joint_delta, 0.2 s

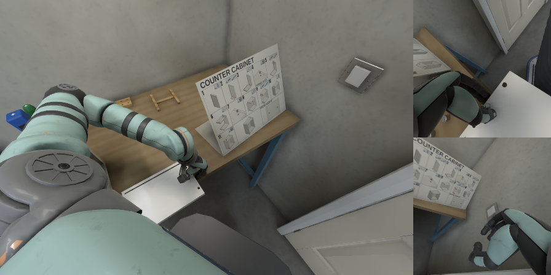R joints 140 87 -115 116 125 -63 44, 441 -222 382, 0 0 -100, 91 42 0, 9, tips 14 24 90, 15 55 91, 5 37 62. L joints 48 72 -75 139 70 -78 70, 267 206 22, -32 23 -92, -75 54 39, 25, tips 13 -21 104, 18 -58 105, 4 -58 105. Torso joints 322. Base. Head 29 50. Camera 86 37 564, 52 31 -79, 48 -88 -3

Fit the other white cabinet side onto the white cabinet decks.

R500500500500500500500499t500500500m500500500 L515510506514523491506500t500500500i500499500m500500500 B500500500 E501500
